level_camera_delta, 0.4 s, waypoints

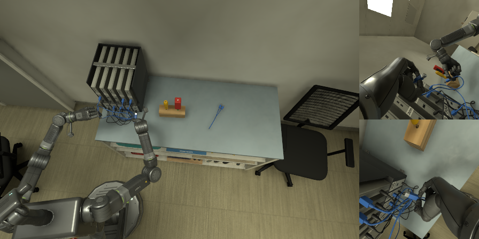R -300 1228 467, -76 47 44, 57 81 11, 0, tips 17 36 106, 20 52 108, 6 45 63, -10 42 56, -22 42 51. L -468 1083 445, 74 54 41, -65 73 21, 1, tips 18 -35 106, 19 -56 108, 7 -45 63, -10 -43 56, -22 -42 51. Base. Camera 1354, 1 93 36, 100 -1 0

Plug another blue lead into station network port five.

R486554539489519511501t502511494i501489493m500500500r500500500l500500500 L500500500500500500499t501488494i502511493m500500500r500500500l500500500 B500500500
